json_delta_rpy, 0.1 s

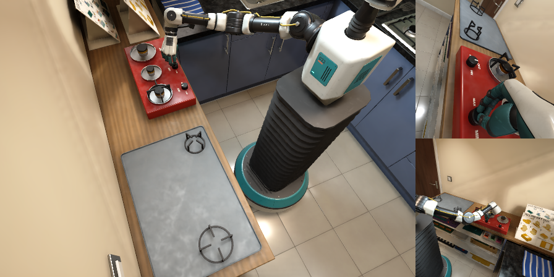R 404 -601 1014, 1 0 -100, 66 75 1, 0, tips 15 41 123, 23 54 124, 6 56 125, -10 40 66, -21 39 59. Base. Camera 786 341 1975, -26 -41 -87, -84 54 0

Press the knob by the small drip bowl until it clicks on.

{"arm": {"position": {"x": 5.5, "y": 9.0, "z": 10.4}, "rotation": {"roll": 0.0, "pitch": -0.1, "yaw": -0.8}, "grip": 0.25, "middle": {"middle_x": -0.2, "middle_y": 1.2, "middle_z": 0.9}}}
